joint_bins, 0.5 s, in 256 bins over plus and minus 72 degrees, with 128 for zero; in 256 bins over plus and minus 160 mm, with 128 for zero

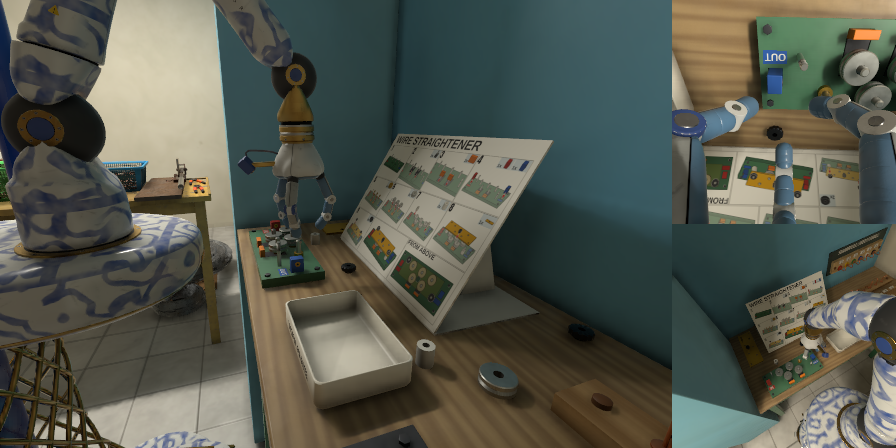R joints -2 15 -7 128 3 36 -68, 410 -23 106, 3 0 -100, 48 88 2, 52, tips 0 -34 146, 29 17 147, -29 17 147. Torso joints 535. Base. Camera 285 -586 280, 31 90 -29, 95 -32 1

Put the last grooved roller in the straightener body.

153 147 122 98 135 141 88 92 128 128 128 128 128 128 128 128 128 128 128 128 128
